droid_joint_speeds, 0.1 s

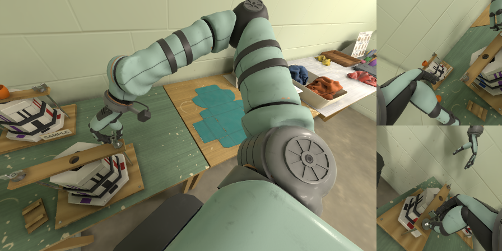R joints 112 65 -96 125 110 -40 16, 400 -45 234, 0 0 -100, 27 96 0, 10, tips 13 27 104, 18 51 105, 3 49 105. L joints 74 101 -44 131 114 -76 59, 421 264 323, 0 0 -100, -94 33 0, 81, tips 13 11 103, 18 -88 105, 3 -90 105. Torso joints 231. Base. Head -42 46. Camera 124 -53 569, 41 -47 -78, -66 -74 10

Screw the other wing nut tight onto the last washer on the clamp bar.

[-0.03, 0.01, -0.01, 0.01, -0.05, 0.02, 0.00, 1.00, 0.000, 0.000, 0.000, 0.000, 0.000, 0.000, 0.000, 0.000, 0.000, 0.00, 0.00, 0.00, 0.00, 0.00, 0.00, 0.00, 0.00, 0.000, 0.000, 0.000, 0.000, 0.000, 0.000, 0.000, 0.000, 0.000, 0.000, 0.000, 0.000, 0.00, 0.00, 0.00]
